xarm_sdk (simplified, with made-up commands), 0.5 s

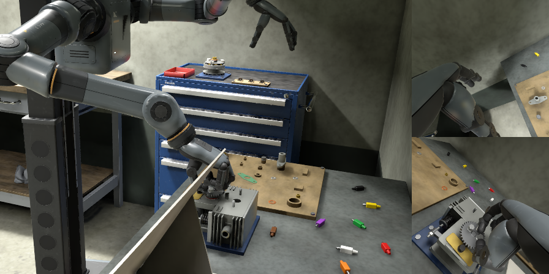R 471 -507 88, 5 2 -100, 100 0 5, 3, tips 17 33 107, 25 60 109, 6 44 68, -13 41 61. L 606 -12 363, 0 0 -100, -100 0 0, 96, tips 17 13 122, 29 -106 123, 6 -107 125, -18 -107 121. Base. Camera 524 -1417 522, -7 95 -32, 99 9 4
right.set_servo_cartesian([470.9, -507.5, 87.9, 177.3, -1.1, 89.9])
right.set_gripper_position(23)
right.move_thumb(17.4, 32.8, 107.5)
right.move_index(25.1, 59.9, 108.5)
right.move_middle(5.6, 44.0, 68.5)
right.move_ring(-13.3, 40.8, 61.4)
left.set_servo_cartesian([606.3, -12.3, 362.8, 180.0, 0.0, -90.0])
left.set_gripper_position(850)
left.move_thumb(16.9, 12.6, 122.0)
left.move_index(29.1, -106.0, 123.5)
left.move_middle(5.6, -106.9, 124.6)
left.move_ring(-18.0, -107.0, 121.0)
base.move(0.0, 0.0, 0.0)

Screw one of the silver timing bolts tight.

right.set_servo_cartesian([472.1, -507.6, 88.1, 177.0, -1.4, 121.8])
right.set_gripper_position(0)
right.move_thumb(17.4, 36.5, 107.1)
right.move_index(25.0, 55.9, 107.6)
right.move_middle(5.6, 43.9, 74.5)
right.move_ring(-13.2, 40.4, 65.4)
left.set_servo_cartesian([606.0, -12.2, 363.0, 180.0, 0.0, -90.0])
